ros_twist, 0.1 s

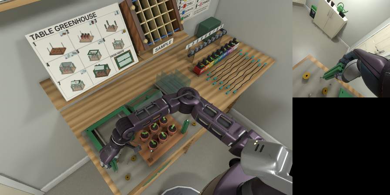R 433 205 168, 0 0 -100, -1 100 0, 17, tips 12 23 104, 20 52 106, 5 53 105, -8 34 50, -18 33 45. Base. Camera 173 251 926, 46 -40 -80, -64 -77 2

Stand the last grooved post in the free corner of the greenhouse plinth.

twist: {linear: {x: -0.011, y: -0.036, z: 0.232}, angular: {x: 0.00, y: 0.00, z: 0.00}}
gripper: {position: 0.002}
thumb: {thumb_x: 0.000, thumb_y: 0.000, thumb_z: 0.000}
index: {index_x: 0.000, index_y: 0.000, index_z: 0.000}
middle: {middle_x: 0.000, middle_y: 0.000, middle_z: 0.000}
ring: {ring_x: 0.000, ring_y: 0.000, ring_z: 0.000}
little: {little_x: 0.000, little_y: 0.000, little_z: 0.000}
cmd_vel: {linear: {x: 0.000, y: 0.000}, angular: {z: 0.00}}
